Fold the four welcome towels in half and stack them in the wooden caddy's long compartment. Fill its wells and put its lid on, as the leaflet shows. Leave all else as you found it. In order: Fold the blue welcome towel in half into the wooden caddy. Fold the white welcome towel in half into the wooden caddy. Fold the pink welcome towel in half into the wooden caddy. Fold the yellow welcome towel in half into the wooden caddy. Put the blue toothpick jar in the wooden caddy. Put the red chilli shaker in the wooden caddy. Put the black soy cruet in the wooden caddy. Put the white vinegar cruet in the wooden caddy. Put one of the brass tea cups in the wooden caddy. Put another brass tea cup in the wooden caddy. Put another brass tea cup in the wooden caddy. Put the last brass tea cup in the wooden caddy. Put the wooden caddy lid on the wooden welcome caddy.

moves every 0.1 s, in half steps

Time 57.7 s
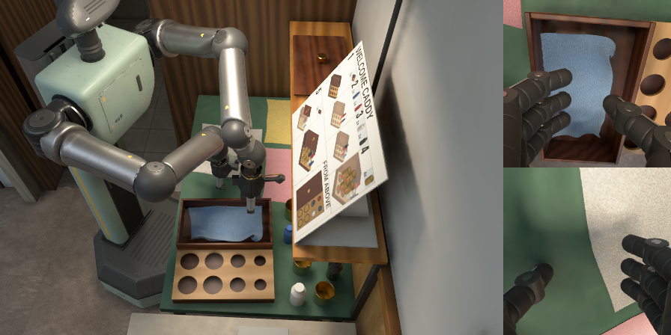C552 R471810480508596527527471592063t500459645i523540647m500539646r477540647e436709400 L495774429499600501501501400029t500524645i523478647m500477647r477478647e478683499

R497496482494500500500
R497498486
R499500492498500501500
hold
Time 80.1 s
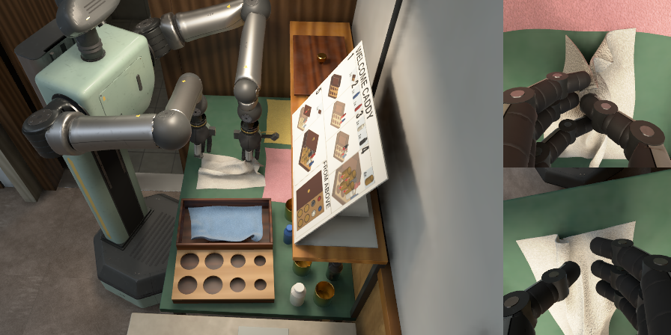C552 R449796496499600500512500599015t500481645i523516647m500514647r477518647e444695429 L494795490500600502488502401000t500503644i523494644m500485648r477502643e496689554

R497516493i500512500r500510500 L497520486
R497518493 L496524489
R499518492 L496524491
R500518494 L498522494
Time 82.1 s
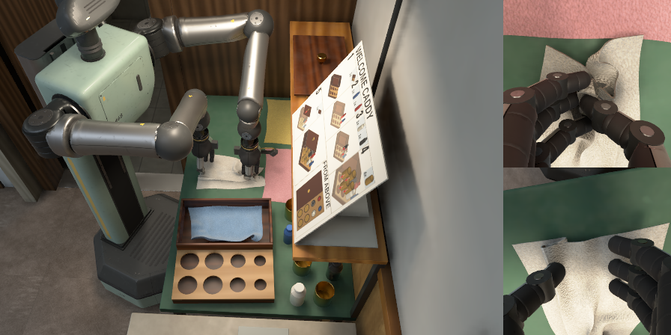C552 R451807491500600500509500600039t500470645i523528647m500527647r477528647e445701426 L494811487501600502488502401000t500503644i523494644m500485648r477502643e498699547

R511502479502492499500
R513504478502492499500
R511506479
R507510480500498500500
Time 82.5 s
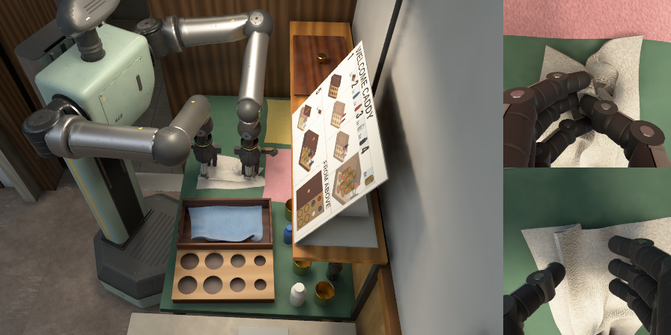C552 R454808486500600501505499600039t500470645i523528647m500527647r477528647e444702421 L494811487501600502488502401000t500503644i523494644m500485648r477502643e498699547

R507514485500498500500
R507516489
R505514490
R502510493e500500500
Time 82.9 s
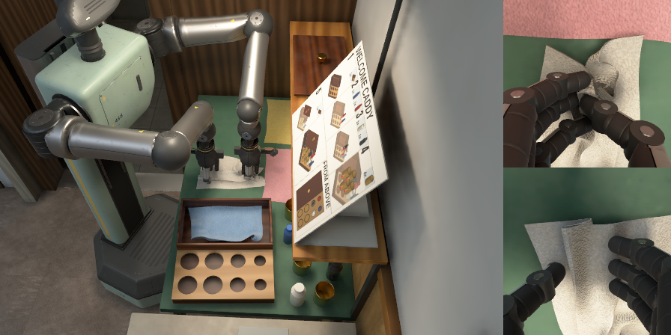C552 R456812484500600501504499600039t500470645i523528647m500527647r477528647e444704420 L494811487501600502488502401000t500503644i523494644m500485648r477502643e499699547

R499506496
hold
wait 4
R498500501
R498502501
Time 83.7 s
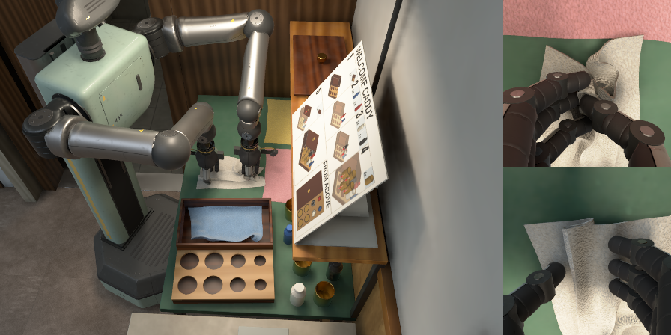C552 R456812484500600501504499600039t500470645i523528647m500527647r477528647e444703420 L494811487501600502488502401000t500503644i523494644m500485648r477502643e499699547

R497502499
R497502499
R497502499
R497502499
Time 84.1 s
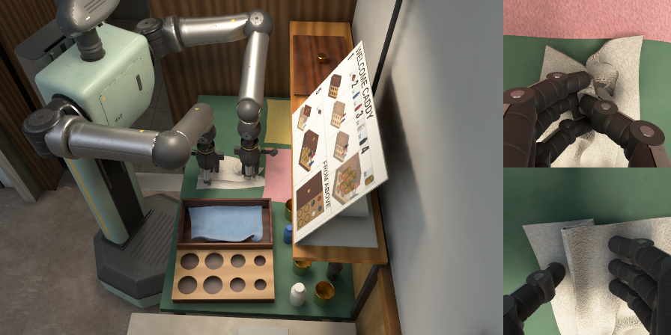C552 R456813484500600501504499600039t500471645i523528647m500527647r477528647e444704420 L494811487501600502488502401000t500503644i523494644m500485648r477502643e499699547

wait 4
R498502501
hold
Rt500500501
hold
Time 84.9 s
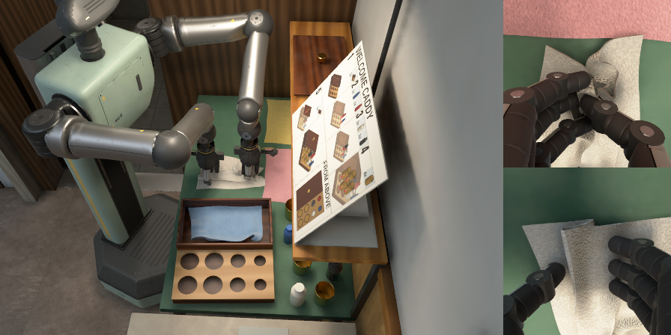C552 R456813484500600501505499600039t500471645i523528647m500527647r477528647e444704421 L494811487501600502488502401000t500503644i523494644m500485648r477502643e499699547

R497500499
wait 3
L497496503
Rt500499500 L498492507
L497488510
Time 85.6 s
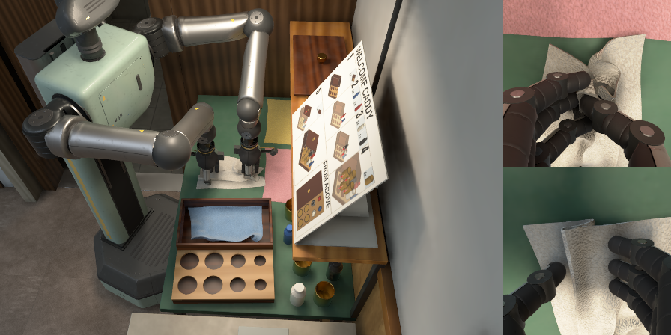C552 R456813484500600501504499600039t500471645i523528647m500527647r477528647e444704420 L494810488501600502488502401000t500503644i523494644m500485648r477502643e498699548

L497486514
L496486517
L497488520
L498492522
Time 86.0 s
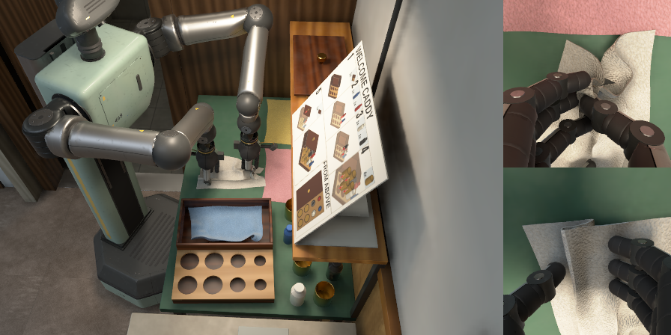C552 R456813484500600501504499600039t500471645i523528647m500527647r477528647e444704420 L493808492501600502488502401000t500503644i523494644m500485648r477502643e498697552

L498496522
L498498522
L496500523
L496500523
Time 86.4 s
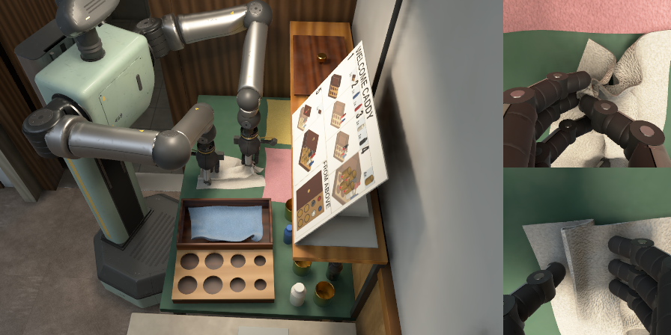C552 R456813484500600501504499600039t500471645i523528647m500527647r477528647e444704420 L493808497501600502488502401000t500502644i523494644m500485648r477502643e498697558

L497500525
L497500527
L498500524
L500500522e498514529
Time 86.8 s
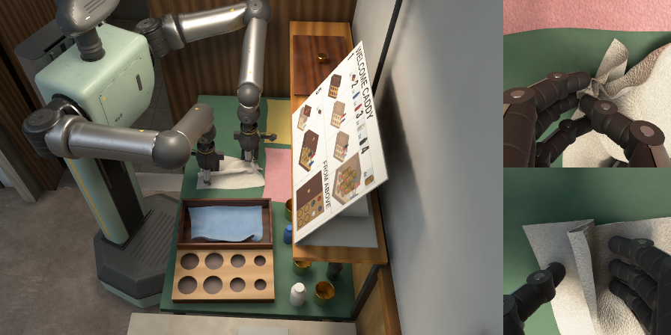C552 R456813484500600501504499600039t500471645i523528647m500527647r477528647e444704420 L493808503500600502488502401000t500502644i523494644m500485648r477502643e497697563

L499500520e498518529
L497502516
L497500510
R497502499 L498500505
